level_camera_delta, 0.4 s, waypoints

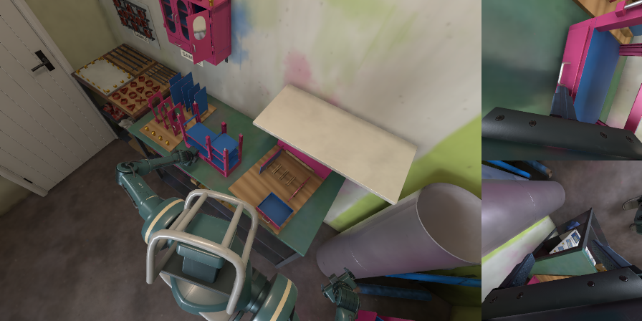R 437 1065 51, 24 91 34, -78 39 -50, 110. L -235 1186 736, 22 79 57, 52 -59 61, 0. Base. Camera 1234, 3 86 51, 100 -3 0

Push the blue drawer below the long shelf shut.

R500500500 L497498496 B500500500
